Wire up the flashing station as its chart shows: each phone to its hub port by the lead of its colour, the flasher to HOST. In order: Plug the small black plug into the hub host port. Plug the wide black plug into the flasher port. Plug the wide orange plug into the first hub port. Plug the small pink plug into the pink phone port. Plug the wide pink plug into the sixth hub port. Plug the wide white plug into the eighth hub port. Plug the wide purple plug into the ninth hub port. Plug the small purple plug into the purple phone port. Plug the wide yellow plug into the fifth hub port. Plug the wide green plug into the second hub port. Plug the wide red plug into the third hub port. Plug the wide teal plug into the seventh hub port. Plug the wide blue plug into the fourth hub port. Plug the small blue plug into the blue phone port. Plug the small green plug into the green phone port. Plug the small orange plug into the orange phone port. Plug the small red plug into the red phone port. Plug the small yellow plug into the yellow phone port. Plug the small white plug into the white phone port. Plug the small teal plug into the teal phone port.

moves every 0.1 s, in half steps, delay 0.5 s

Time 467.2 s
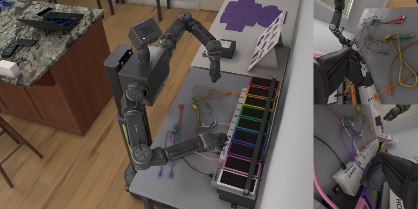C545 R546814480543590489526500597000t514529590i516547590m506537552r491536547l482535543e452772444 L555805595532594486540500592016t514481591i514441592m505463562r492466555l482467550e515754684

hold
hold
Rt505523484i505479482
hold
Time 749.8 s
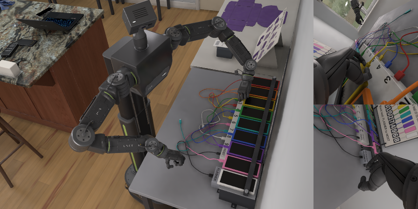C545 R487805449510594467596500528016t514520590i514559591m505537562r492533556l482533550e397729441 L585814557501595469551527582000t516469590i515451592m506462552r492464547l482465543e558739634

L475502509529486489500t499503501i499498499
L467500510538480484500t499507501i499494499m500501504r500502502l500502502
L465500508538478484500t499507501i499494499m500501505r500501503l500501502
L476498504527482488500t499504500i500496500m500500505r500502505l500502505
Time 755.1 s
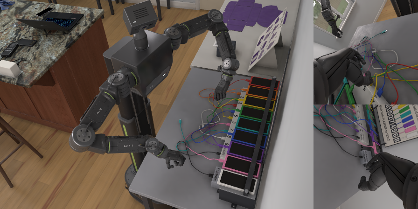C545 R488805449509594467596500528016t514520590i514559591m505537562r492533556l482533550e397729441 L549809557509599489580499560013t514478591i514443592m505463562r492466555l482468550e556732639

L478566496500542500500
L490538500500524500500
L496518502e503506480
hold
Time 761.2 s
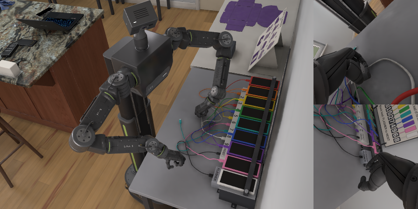C545 R488805449509594467596500528016t514520590i514559591m505537562r492533556l482533550e397729441 L527839557501599486600500505000t514467591i516457592m505462553r491464547l482465543e563749618

L477502543500474500500
L479502537500476500500
L486500524
L492500514
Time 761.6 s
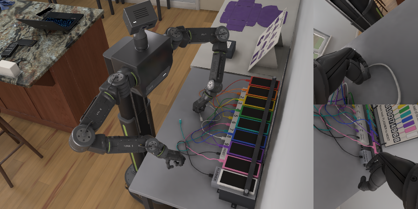C545 R488805449509594467596500528016t514520590i514559591m505537562r492533556l482533550e397729441 L525839566503599486598500522000t514468591i516457592m505462553r491464547l482465543e559747628

hold
hold
hold
hold
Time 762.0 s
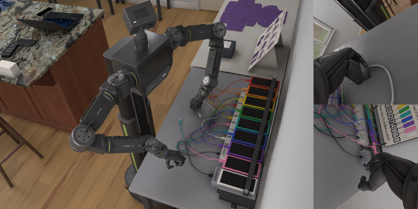C545 R488805449509594467596500528016t514520590i514559591m505537562r492533556l482533550e397729441 L521839572505599487594500535000t514468591i516457592m505462553r491464547l482465543e556744635

L499500502
L499502502t501497498i500501498m500500502r500500501l500500501
Lt500505499i499492499m500500504r500503503l500501502
Lt500511500i498486500m500502507r500502507l501503505
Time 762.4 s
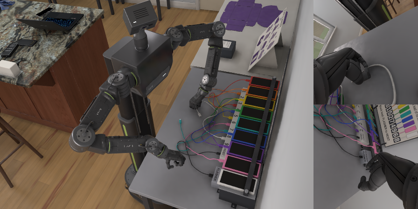C545 R488805449509594467596500528016t514520590i514559591m505537562r492533556l482533550e397729441 L521839573505599487593500536000t514468591i516457592m505462553r491464547l482465543e556744635

Lt500512501i498486501m500501507l501502505
Li499492501
Lt500503500m500500503r500500502l500500502
L499498502
L500490500m500500501r500500501l500500501
L501478496
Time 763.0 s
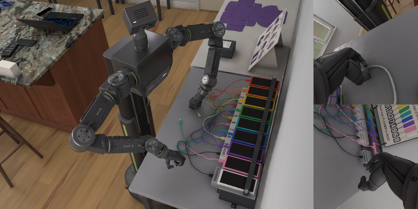C545 R488805449509594467596500528016t514520590i514559591m505537562r492533556l482533550e397729441 L521840573505599487593500536006t514474590i515447591m505464558r492467552l482467546e556744635

L504466478500504500500
L508458461500510500500
L510460445
L514466440
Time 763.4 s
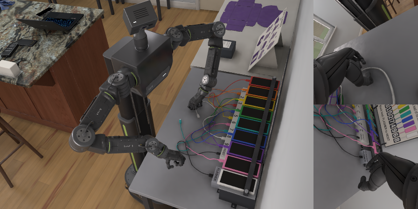C545 R488805449509594467596500528016t514520590i514559591m505537562r492533556l482533550e397729441 L521839573505599487593500536013t514479591i514442592m505464562r492466555l482467549e556744635

L513478451
L509488469
L504494485
hold
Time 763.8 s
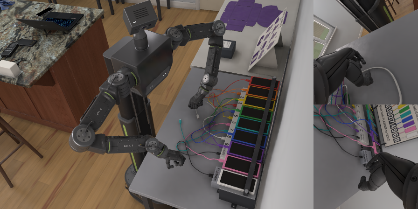C545 R488805449509594467596500528016t514520590i514559591m505537562r492533556l482533550e397729441 L522834568505599487594500533013t514479591i514442592m505464562r492466555l482467550e558743633

hold
hold
L495512491500508500500
L489524481500518500500
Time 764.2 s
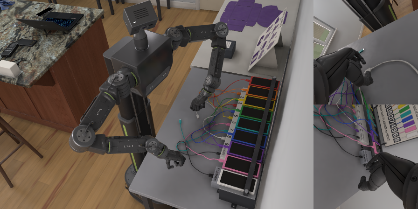C545 R488805449509594467596500528016t514520590i514559591m505537562r492533556l482533550e397729441 L524831561504599487595500532013t514479591i514442592m505464562r492466555l482467550e560744629

L485534473500524500500
L487538474500524500500
L489540481500518500500e511526450
L493538492
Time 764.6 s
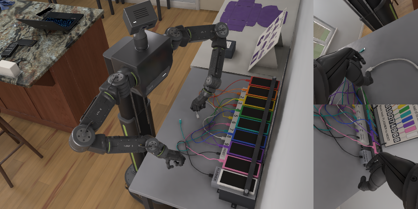C545 R488805449509594467596500528016t514520590i514559591m505537562r492533556l482533550e397729441 L524831560504599487595500531013t514479591i514442592m505464562r492466555l482467550e560744628

L497526498
hold
hold
hold
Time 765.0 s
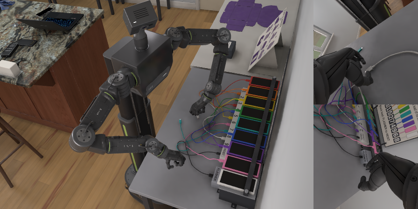C545 R488805449509594467596500528016t514520590i514559591m505537562r492533556l482533550e397729441 L522837556502599486598500519013t514479591i514442592m505464562r492466555l482467550e562749620

hold
Lt500495500i500505501
hold
hold
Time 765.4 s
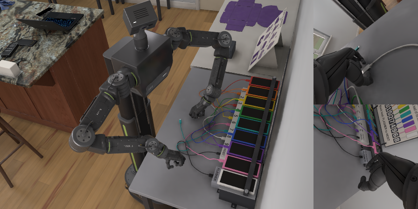C545 R488805449509594467596500528016t514520590i514559591m505537562r492533556l482533550e397729441 L522840555502599486599500517013t514479591i514443591m505464562r492466555l482467550e563751617

Li501505501
Li501505501
Lt500499500
Lt500497500i500505501
Lt501496498i500504498
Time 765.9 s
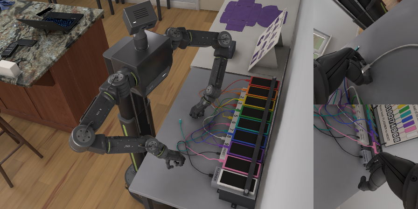C545 R488805449509594467596500528016t514520590i514559591m505537562r492533556l482533550e397729441 L522840555502599486599500517007t514475591i515447591m505464562r492466555l482467550e563751617

Lt502486492i502513492m500500498r500500498l500500498
Lt504478485i505520484m500500497
Lt503476483i505521482r500500497l501500498
Lt504475482i505523481m500500497l501499498
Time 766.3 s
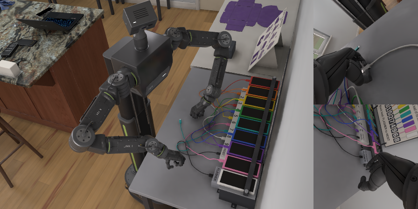C545 R488805449509594467596500528016t514520590i514559591m505537562r492533556l482533550e397729441 L522840555502599486599500517004t514474591i516451592m505464562r492466555l482467550e563751617

Lm500500497r500500498
Lr500500498l500500498
Lt503475482m500500497r500500498l500500498
hold
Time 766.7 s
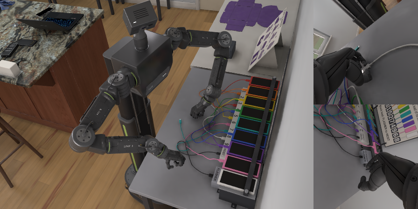C545 R488805449509594467596500528016t514520590i514559591m505537562r492533556l482533550e397729441 L522840555502599486599500517002t515473590i516452591m506464560r492466553l482467548e563751617

Lm500500497r500500498l500500498
hold
hold
R489492489 L492486494500502500500m500499499r500499499l500499499
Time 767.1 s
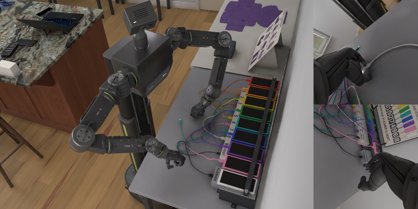C545 R488805449509594467596500528016t514520590i514559591m505537562r492533556l482533550e397729441 L522840555502599486599500517002t516472591i515452592m506463556r492466550l482466545e563751617

R477484471 L484472485500506500500
R457470448 L476458469498510499500t502477483i505523482m500499499r500499499
R440456427 L467452454500512500500t501481487i504519486m500499499r500499498l500499499
R428442410 L461456433500512500500t500485491i503516490m500499498
R421434403 L456464417500512500500t500488493i503513492
R423438401 L455472406500510500500i502513492r500499499e512512395
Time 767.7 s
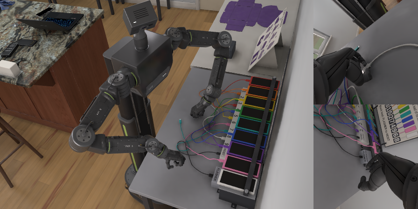C545 R487804448509594467596500528016t514520590i514559591m505537562r492533556l482533550e395729442 L522839555502599487599500516002t516472591i515452592m506463553r492466548l482466543e563750617

R426450406 L455474401500508500500t501487492i503514490m500500501e505512390
R440472425 L457472403t501488493i503513491e500508393
R455494444 L462472406t501487493i502514491r499499500e494506404
R473504469 L467470413t502484491i503516489e493502415
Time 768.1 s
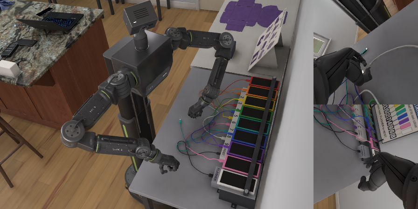C545 R477797436509594467596500528016t514520590i514559591m505537562r492533556l482533550e381728451 L516832546501599486600500510003t515472591i516452592m506462552r492465547l482465542e565751607

R487504487 L471468417497498500500t501486493i502514491e489500423
L476468420497496500500t502484491i503516489e489498430
L479466423497492500500t502481489i503518486e488494435
L481468427500490500500t503479487i504520484
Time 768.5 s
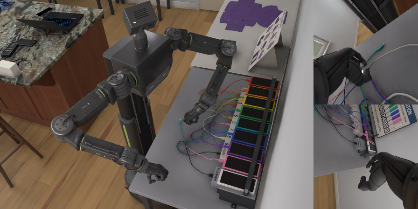C545 R466790421510594467596500528016t514520590i514559591m505537562r492533556l482533550e375728456 L509828529501599487600500505003t514473590i516452592m506462552r492464546l482465542e566752589

L484470429500490500500i504520485
L488472432498488499500t502484491i503516489m500500499
L494474434497488500500t502485492i503515490
L495476438497486500500t503483490i504517487
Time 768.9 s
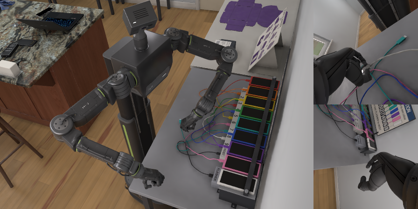C545 R464791417510594467596500528016t514520590i514559591m505537562r492533556l482533550e375728457 L505823515501599486600500506003t514473590i516452592m506462552r491463546l481465542e564752577

L499478440499486502500t502485492i503515490
L500478444500484500500t503483490i504517487m500500501
L502480446498484499500t502485492i503515490
L504480447498484499500t503482490i504517487
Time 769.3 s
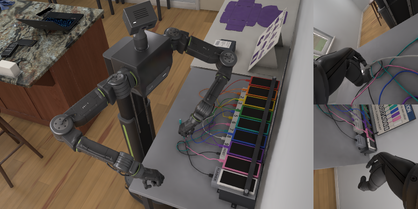C545 R464791417509594467596500528016t514520590i514559591m505537562r492533556l482533550e375728457 L502818503502599487599500513003t514473591i516452592m506462552r491463546l481465542e561751568

L504480447498484499500t502487493i503514491
L504480447498484499500t502488494i502513492e486486463
L504482447497484500500t502486493i503514490e484486465
L502482448499484502500t502488494i503513491
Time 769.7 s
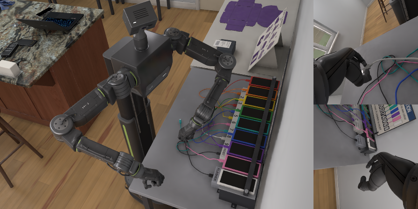C545 R464791417509594467596500528016t514520590i514559591m505537562r492533556l482533550e375728457 L502814492502599487598500521003t514473591i515452592m506462552r491463546l481465542e559750562

L503484457500486500500t502486493i502514490
L502488471t503484491i504516488
L501492486t503481489i504518486
Lt502485492i502514489
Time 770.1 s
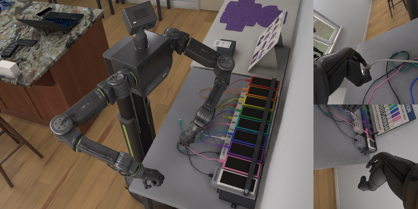C545 R464791418509594467596500528016t514520590i514559591m505537562r492533556l482533550e375728457 L503811483504599487596500529003t514473591i516452592m506462552r491463546l481465542e557748556

Lt502488494i503513492
hold
hold
hold
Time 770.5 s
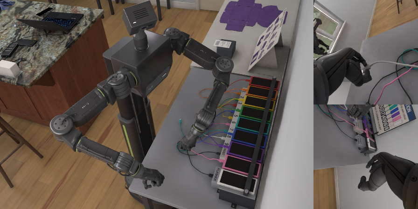C545 R464791417509594467596500528016t514520590i514559591m505537562r492533556l482533550e375728457 L504809476505599488593500536003t514473591i516452592m506462552r491463546l481465542e555747552

hold
hold
L501500506
R502498504
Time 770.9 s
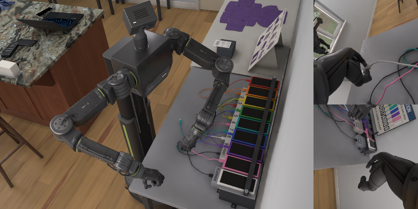C545 R464791418509594467596500528016t514520590i514559591m505537562r492533556l482533550e375728457 L504809475505599487593500536003t514473591i515452592m506462552r491463546l481465542e554747552

hold
hold
hold
L504498485500498500500
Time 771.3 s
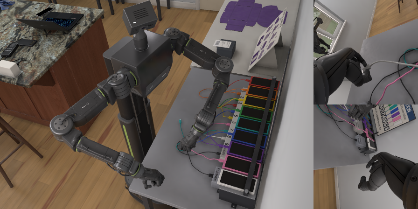C545 R464791417509594467596500528016t514520590i514559591m505537562r492533556l482533550e375728457 L504809475505599487593500536003t514473591i515452592m506462552r491463546l481465542e555747552

L508498468500496500500
L510498452
L510498445498494499500t503485492i504515489
L513498441t503482490i504517487
L514500440498494499500t504480488i505519484
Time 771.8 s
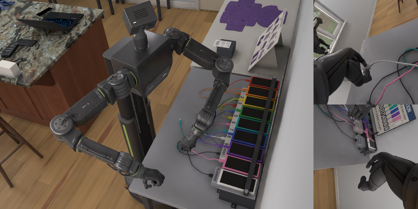C545 R464791418509594467596500528016t514520590i514559591m505537562r492533556l482533550e375728456 L504809476505599487593500536003t514473591i515452592m506462552r491463546l481465542e554747552

L514500440497494500500t504477486i505521482
L514498440497494500500t505475484i506522480e451516459
L514498440498494499500t505474483i506523479e445514457
L514500440498494499500t505474482e440508453
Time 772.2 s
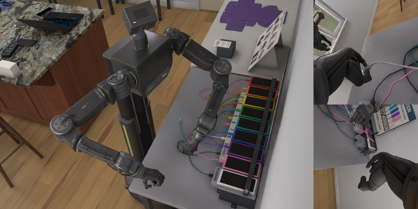C545 R464791418509594467596500528016t514520590i514559591m505537562r492533556l482533550e375728456 L506809467505599488592500539003t514473591i515452592m506462552r491463546l481465542e550748546

L513500444498494499500
L511498450498494499500
L506498467
hold
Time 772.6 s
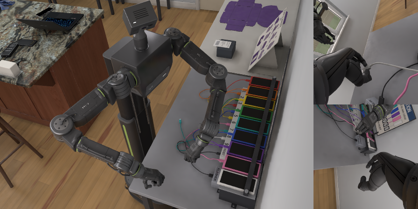C545 R464791418509594467596500528016t514520590i514559591m505537562r492533556l482533550e375728457 L508809457505599487591500541003t514473591i516453592m506462552r491463546l481465542e542751540

hold
R499498504
hold
hold
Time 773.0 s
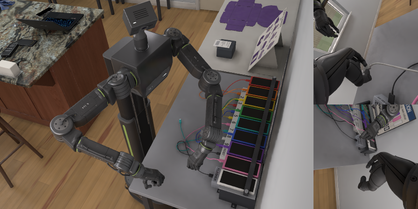C545 R464791418509594467596500528016t514520590i514559591m505537562r492533556l482533550e375728457 L511810448506599488590500544003t514473591i516452592m506462552r491463546l481465542e533750533

hold
hold
L498496503
L496494499496498502500
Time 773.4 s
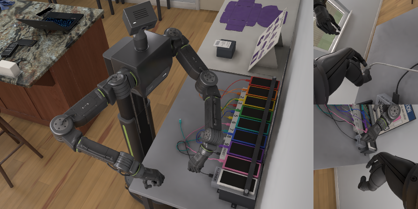C545 R464791418509594467596500528016t514520590i514559591m505537562r492533556l482533550e375728457 L511810446506599487590500545003t514473591i516452592m506462552r491463546l481465542e532750532

L494494495493496502500
L492492494492496504500
L491492493492496504500
L491492493492496504500
L491492493492494504500
L492492494492494504500
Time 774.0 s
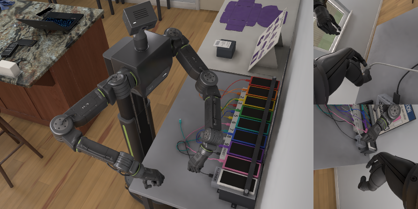C545 R464791418509594467596500528016t514520590i514559591m505537562r492533556l482533550e375728457 L510809445506599486589501545003t514473591i516452592m506462552r491463546l481465542e532750532

L492492494492496504500
L492494494492496504500
L491494493492496504500
L489492491490494503500
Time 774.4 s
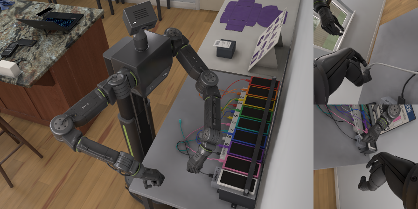C545 R464791418509594467596500528016t514520590i514559591m505537562r492533556l482533550e375728457 L509808444504598482588505547003t514473591i516452592m506462552r491463546l481465542e533751533

L489492491490496503500
L491492493492496504500
L491494493492496504500
L491494493492494504500
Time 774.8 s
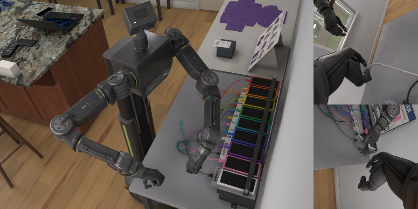C545 R464791418509594467596500528016t514520590i514559591m505537562r492533556l482533550e375728457 L508807442503597477587509549003t513473591i516452592m506462552r491463546l481465542e533752534

L491492493492494504500
L491492493492496504500
L492492491492496504500
L492492491490496503500
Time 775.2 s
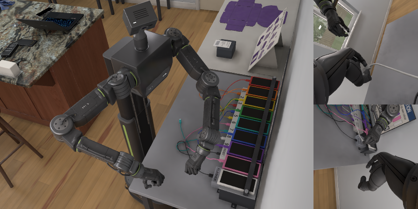C545 R464791418509594467596500528016t514520590i514559591m505537562r492533556l482533550e375728457 L506806440501596473585513551003t513473591i516452592m506462552r491463546l481465542e533753534

L490492490490494503500
L491492493492494504500
L491492493492494504500
L491494495
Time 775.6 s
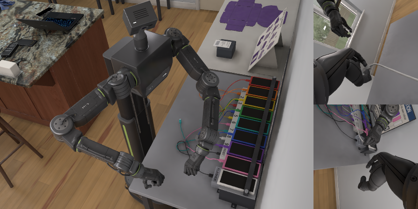C545 R464791418509594467596500528016t514520590i514559591m505537562r492533556l482533550e375728457 L505806438500595469584517552003t513473591i516452592m506462552r491463546l481465542e533754535

L494496498496498502500
hold
hold
hold
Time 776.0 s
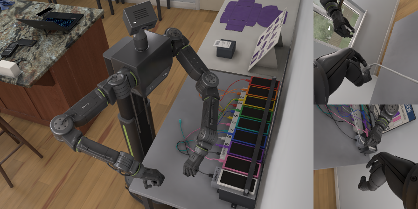C545 R464791418509594467596500528016t514520590i514559591m505537562r492533556l482533550e375728457 L504805436499593464582521553003t513473591i516452592m506462552r491463546l481465542e533755535

L518506506505488497500
L537514514512476494500e522480504
L552520518517466491500
L557522522519462492500
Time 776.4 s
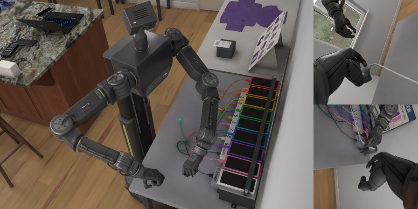C545 R464791418509594467596500528016t514520590i514559591m505537562r492533556l482533550e375728457 L503804436499593462581523554003t513473591i516452592m506462552r491463546l481465542e533755535

L558522523520462490500
L558522523519462489500t505477485i505522481e513488506
L560524521517466488500t505475482i506523478e505502504
L558526517514468488500e499512504
L550522511509478492500e494512501
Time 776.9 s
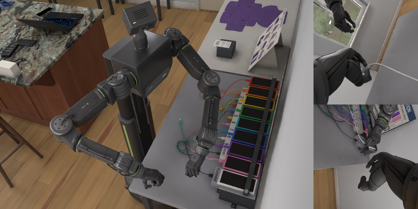C545 R464791418510594467596500528016t514520590i514559591m505537562r492533556l482533550e375728457 L509807437507595469574516565003t514473591i516452592m506462552r491463546l481465542e537752536

L539514505
L530508503t504476484i506522480
L526506503t503480488i505519485m500500499
L516504502t502485492i504515489r500499499l500500499
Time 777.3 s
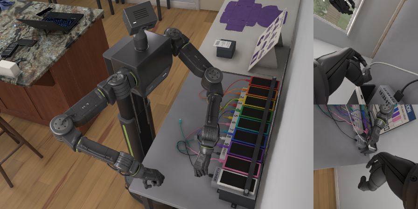C545 R464791418510594467596500528016t514520590i514559591m505537562r492533556l482533550e375728457 L519811441517597482560504580003t515473591i516452592m506462552r491463546l481465542e539751538

Lt501488494i503512491r500500499
Ll501500500
L500498503m500500501r500500501l500500501
hold
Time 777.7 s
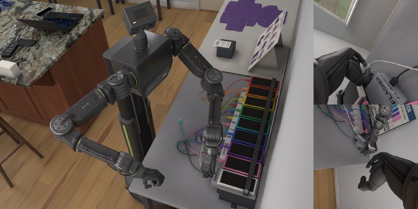C545 R464791418509594467596500528016t514520590i514559591m505537562r492533556l482533550e375728457 L526814442521597486554501584003t516473591i515453592m506462552r491463546l481465542e539752538

hold
hold
L504498501501500498500
L510498497502502497500
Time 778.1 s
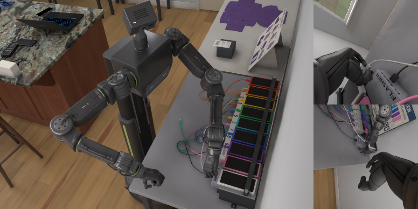C545 R464791418509594467596500528016t514520590i514559591m505537562r492533556l482533550e375728457 L528815441521597486554500584004t516473591i515453591m506462552r491463546l481465542e539752538

L514498496504502495500
L515498494502502494500
L512498494502502494500t500487494l501500500
L512498494501504496500
L511498496
L508498499
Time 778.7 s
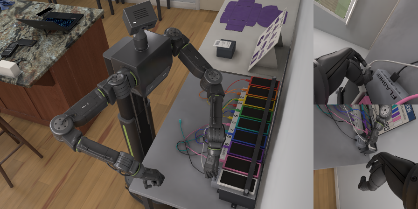C545 R464791418509594467596500528016t514520590i514559591m505537562r492533556l482533550e375728457 L529815441522597487554499584004t516474591i515453591m506462552r491463547l481465543e537752537

L506498502
L505498504
L506500505500496500500
L508502506503494502500t500484492i503514490
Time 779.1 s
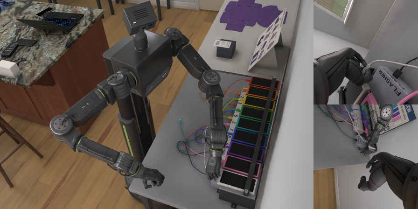C545 R464791418509594467596500528016t514520590i514559591m505537562r492533556l482533550e375728457 L531815439524596488556496583004t515473591i515453591m506462552r491463547l481465543e535752534

L509502507506492505500t501482490i504516487
L509500505511490509500t502479488i505518485
L507496501521486509500t503477486i505520483
L506492499523486506500t503475484i505522481
